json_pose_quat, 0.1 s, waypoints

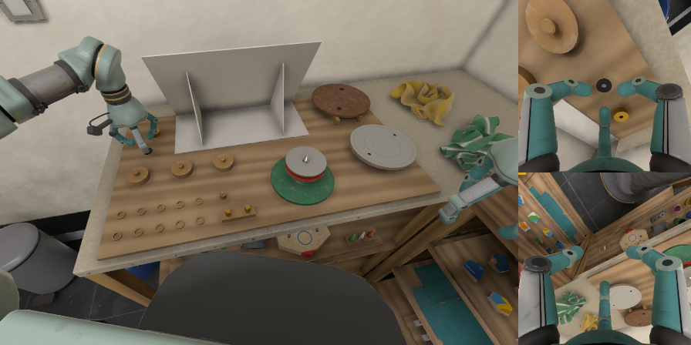R 325 -295 1049, 0 0 -100, 66 75 0, 72, tips 0 -43 146, 38 22 146, -38 22 146. L 534 412 902, -1 1 -100, -17 98 1, 40, tips 0 28 132, 24 -14 133, -24 -14 133. Base. Head 8 50. Camera 101 11 1357, 63 9 -77, 14 -99 0
{"right": {"position": [0.325, -0.295, 1.049], "rotation": [0.000, 0.351, 0.937, -0.002], "gripper": 0.072, "thumb": [0.000, -0.043, 0.146], "index": [0.038, 0.022, 0.146], "middle": [-0.038, 0.022, 0.146]}, "left": {"position": [0.534, 0.412, 0.902], "rotation": [0.003, 0.087, -0.996, -0.003], "gripper": 0.040, "thumb": [0.000, 0.028, 0.132], "index": [0.024, -0.014, 0.133], "middle": [-0.024, -0.014, 0.133]}, "base": [0.000, 0.000, 0.000], "head": [0.140, 0.874]}

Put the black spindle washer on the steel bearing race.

{"right": {"rotation": [0.000, 0.351, 0.936, 0.001], "thumb": [0.000, -0.044, 0.146]}, "left": {"position": [0.534, 0.409, 0.890], "rotation": [0.003, 0.079, -0.997, -0.002], "thumb": [0.000, 0.028, 0.133], "index": [0.025, -0.014, 0.132]}, "head": [0.127, 0.873]}
